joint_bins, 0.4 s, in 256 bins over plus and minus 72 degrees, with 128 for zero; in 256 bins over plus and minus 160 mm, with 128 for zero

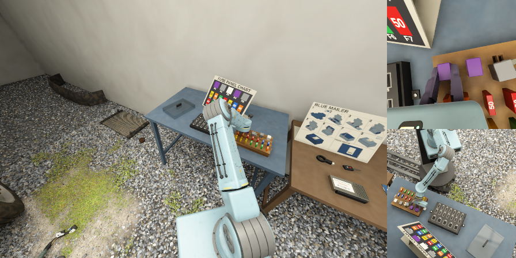R joints -2 63 -46 97 -47 -26 -82, 645 -337 55, 52 -46 -72, -66 -75 0, 21. Torso joints 541. Base. Head -12 43. Camera 21 168 714, 72 -15 -68, -20 -98 0

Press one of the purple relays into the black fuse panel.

128 126 129 128 125 129 129 0 128 128 128 128 128 128
